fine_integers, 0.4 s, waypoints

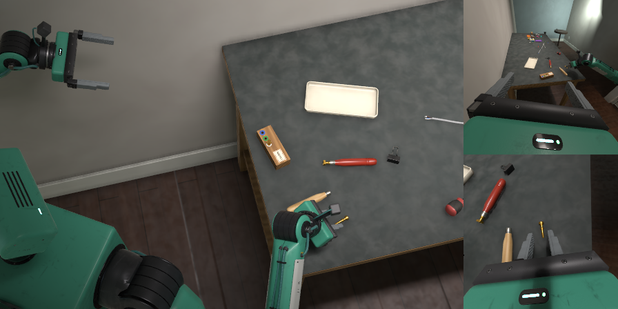R 455 -559 35, 51 -44 -74, -65 -76 0, 30. L 537 66 346, 33 -90 -27, -94 -32 -10, 110. Camera -119 -528 1560, 39 17 -90, 35 -94 -3
45538,-55900,3505,25437,-9454,9838,2997,53690,6626,34633,16566,-12825,13489,11000

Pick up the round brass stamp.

45771,-56335,3135,25388,-9559,9785,2597,53693,6605,34632,16556,-12827,13501,11000
